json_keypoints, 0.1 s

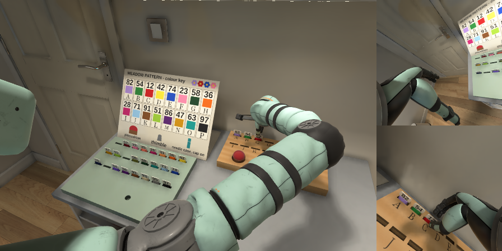R 575 -608 77, 9 2 -100, 80 -60 6, 16, tips 13 25 104, 19 53 106, 6 53 105. L 447 123 344, 0 1 -100, -98 -19 0, 81, tips 13 10 103, 18 -89 104, 3 -90 105. Base. Camera -72 -242 639, 80 -12 -59, -18 -98 -5
{"right": {"points": [564.2, -609.9, 196.2, 560.3, -596.9, 75.6, 588.7, -618.4, 77.7], "thumb": [12.6, 24.6, 104.3], "index": [19.4, 52.9, 105.8], "middle": [6.3, 52.9, 104.8]}, "left": {"points": [446.8, 122.0, 464.3, 397.4, 113.3, 344.2, 496.2, 132.1, 344.3], "thumb": [12.7, 10.3, 103.3], "index": [17.8, -89.0, 104.3], "middle": [3.4, -89.5, 105.3]}, "base": [0.0, 0.0, 0.000]}

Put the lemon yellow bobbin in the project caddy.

{"right": {"points": [541.2, -581.7, 205.4, 536.5, -568.5, 84.9, 564.5, -589.6, 86.6], "thumb": [12.8, 24.8, 104.2], "index": [19.6, 53.4, 105.9], "middle": [6.6, 53.2, 104.8]}, "left": {"points": [446.4, 122.2, 464.4, 397.0, 113.4, 344.4, 495.8, 132.2, 344.5]}}
